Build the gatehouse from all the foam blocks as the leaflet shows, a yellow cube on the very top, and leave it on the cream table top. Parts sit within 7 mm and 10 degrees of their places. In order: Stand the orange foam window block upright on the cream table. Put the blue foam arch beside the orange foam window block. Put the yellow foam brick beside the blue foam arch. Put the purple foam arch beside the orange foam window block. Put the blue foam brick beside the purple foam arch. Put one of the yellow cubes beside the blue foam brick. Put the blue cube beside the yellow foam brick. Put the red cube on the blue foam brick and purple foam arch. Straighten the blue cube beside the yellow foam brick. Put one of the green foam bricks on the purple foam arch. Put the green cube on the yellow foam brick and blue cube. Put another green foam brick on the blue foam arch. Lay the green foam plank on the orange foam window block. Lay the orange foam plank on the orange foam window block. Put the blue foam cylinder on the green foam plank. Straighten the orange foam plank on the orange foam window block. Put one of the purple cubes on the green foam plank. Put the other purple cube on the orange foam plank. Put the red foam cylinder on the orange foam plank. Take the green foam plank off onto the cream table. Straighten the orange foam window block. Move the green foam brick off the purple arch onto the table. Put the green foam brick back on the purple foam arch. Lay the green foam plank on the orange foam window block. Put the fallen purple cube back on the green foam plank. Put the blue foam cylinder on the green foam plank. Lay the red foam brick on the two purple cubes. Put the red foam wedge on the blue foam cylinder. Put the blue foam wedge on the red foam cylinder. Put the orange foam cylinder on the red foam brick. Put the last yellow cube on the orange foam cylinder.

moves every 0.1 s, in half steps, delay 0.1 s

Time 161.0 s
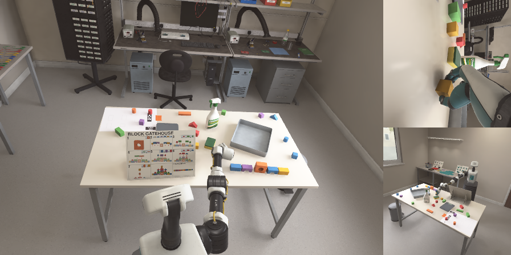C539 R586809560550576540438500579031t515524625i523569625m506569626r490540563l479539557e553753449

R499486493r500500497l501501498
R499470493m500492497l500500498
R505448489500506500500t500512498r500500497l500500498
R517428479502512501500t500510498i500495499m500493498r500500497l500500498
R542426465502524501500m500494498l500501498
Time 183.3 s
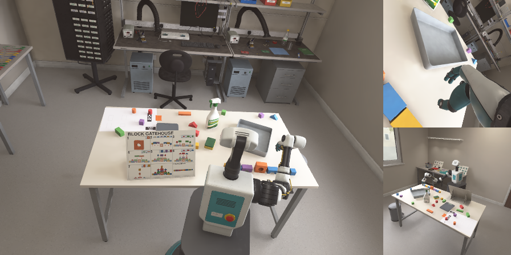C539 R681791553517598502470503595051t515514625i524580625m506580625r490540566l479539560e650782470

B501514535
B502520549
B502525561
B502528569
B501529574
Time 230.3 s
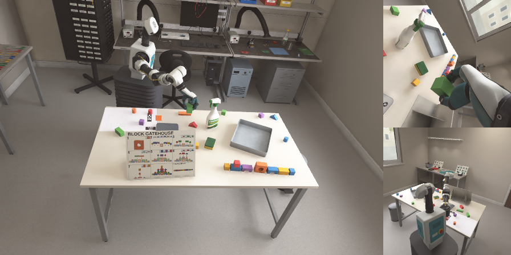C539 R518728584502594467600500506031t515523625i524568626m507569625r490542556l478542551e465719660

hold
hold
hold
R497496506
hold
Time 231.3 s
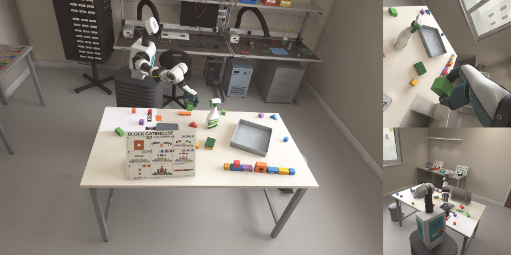C539 R520728584501594466600500505031t515523625i524568626m507569625r490542556l478542551e467717660

B515504497
B518504496
B521505496
B523505496
B526506495
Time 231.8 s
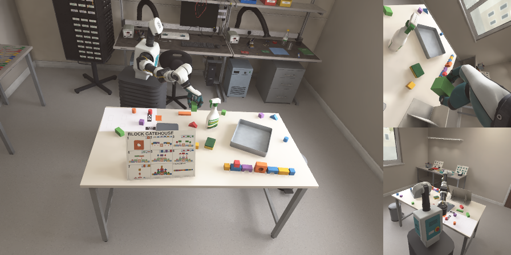C539 R527728583501594466600500504031t515523625i524568626m507569625r490542556l478542551e475717660

B529506495
B532507494
B535508494
B536509493
B538509493
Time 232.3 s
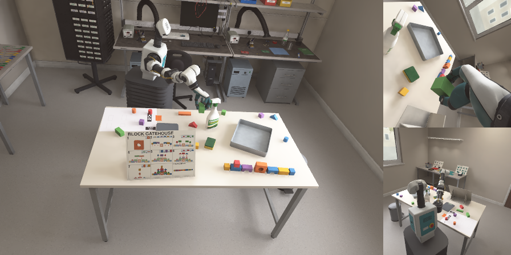C539 R541728580500594466600500502031t515523625i524568626m507569625r490542556l478542551e490717658

B541509493
B543509492
B544510492
B546510492
B548511491
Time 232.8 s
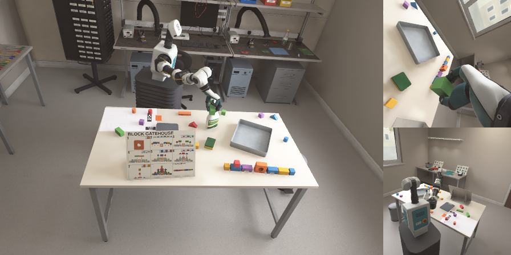C539 R558728577499594466600500499031t515523625i524568626m507569625r490542556l478542551e510717656

B549511491
B550511491
B551511491
B553512490
B553512490
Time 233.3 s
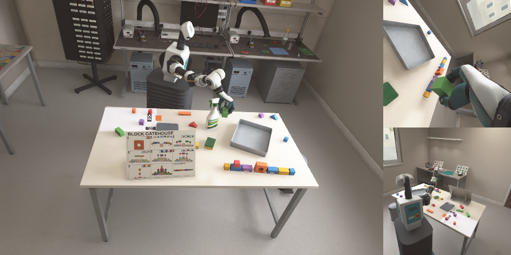C539 R580728571498594466600500495031t515523625i524568626m507569625r490542556l478542551e533717653

B553512490
B553512490
B554512490
B554512490
B554512490
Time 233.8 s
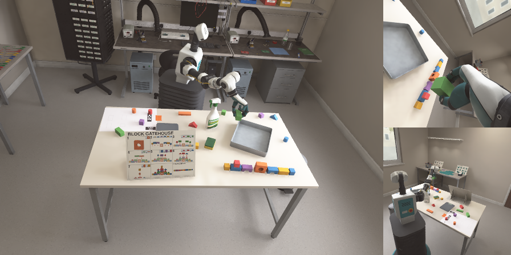C539 R601728566497594466600500492031t515523625i524568626m507569625r490542556l478542551e557717649

B553512490
B553511490
B552511490
B551511491
B550511491
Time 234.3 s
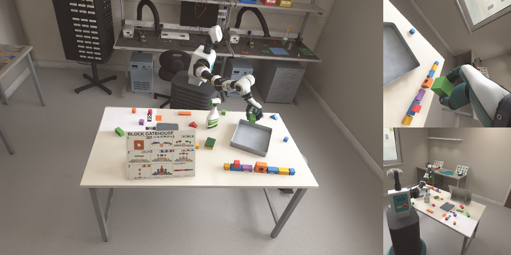C539 R622728559496594467599500488031t515523625i524568626m507569625r490542556l478542551e580717644

B549511491
B547511491
B546511492
B544510492
B542509492
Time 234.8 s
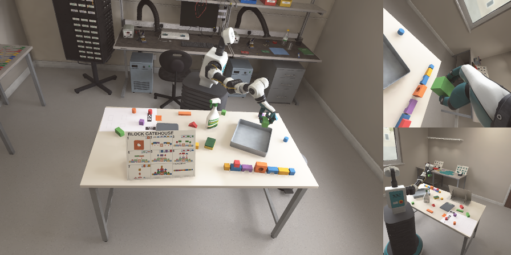C539 R640728553494594467599501485031t515523625i524568626m507569625r490542556l478542551e602717639

B539509493
B538509493
B536508493
B533507494
B530507495
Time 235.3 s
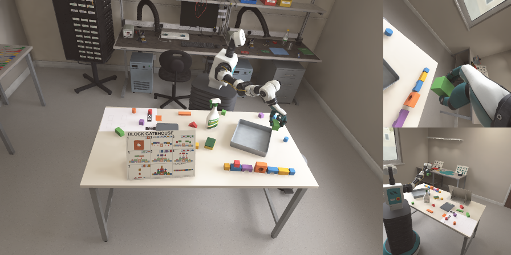C539 R653728548494594467599501483031t515523625i524568626m507569625r490542556l478542551e618717634

B528506495
B526506495
B523505495
B519504496
B516504497
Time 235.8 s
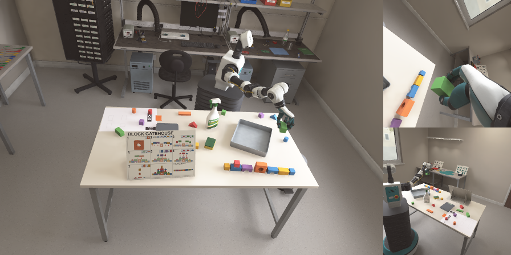C539 R663728544493594467598501481031t515523625i524568626m507569625r490542556l478542551e629717631

Rt502512497m499494497r500501500 B514503498
B511503498
B507502499
B504501499
Rm500496499
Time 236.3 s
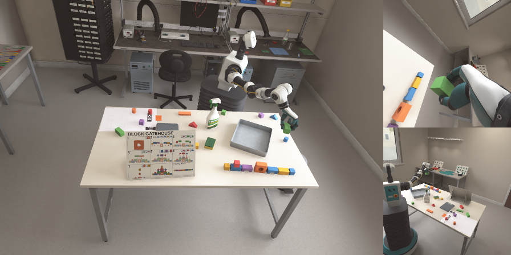C539 R666728543493594467598500481031t516523624i524568626m506568624r490543556l478542551e633717630

hold
hold
hold
hold
hold
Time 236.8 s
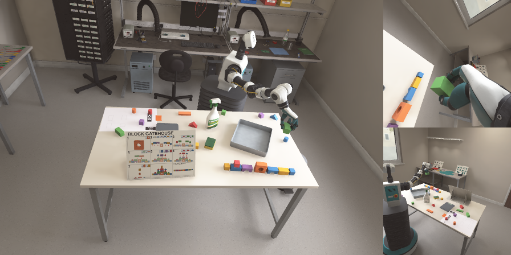C539 R666728543493594467598500480031t516523624i524568626m506569625r490543556l478542551e633717630

Rt500511498m500495498
hold
hold
R488512503500510500500
R476528499500520500500
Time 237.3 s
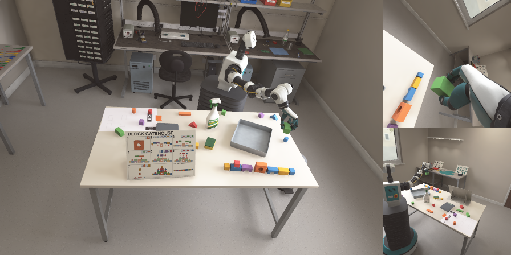C539 R664729543492594467597500477031t515523624i524568626m506568625r490543556l478542551e633719629

R463546494500532500500
R458552491500538500500
R456558492500542500500
R455558490500542500500
R452558489498542501500
